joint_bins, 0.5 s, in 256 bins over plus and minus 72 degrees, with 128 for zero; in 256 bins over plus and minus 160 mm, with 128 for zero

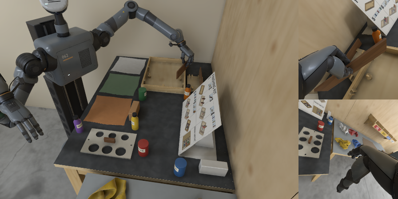R joints -5 36 58 133 -117 115 173, 337 -401 1067, 0 0 -100, 100 0 0, 96, tips 17 -13 122, 29 106 123, 6 107 125, -18 107 121. L joints 0 116 -28 91 129 -29 -16, 486 631 964, 0 0 -100, -100 -7 0, 2, tips 17 -36 124, 24 -54 125, 6 -54 124, -13 -53 121. Torso joints 641. Base. Camera 1054 -528 1679, -47 61 -64, 78 62 1

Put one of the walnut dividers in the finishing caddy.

128 128 128 128 128 128 128 255 128 128 128 128 128 128 128 128 128 128 128 128 143 132 107 116 176 105 55 0 128 128 128 128 128 128 128 128 128 128 128 128 128 128 128 128
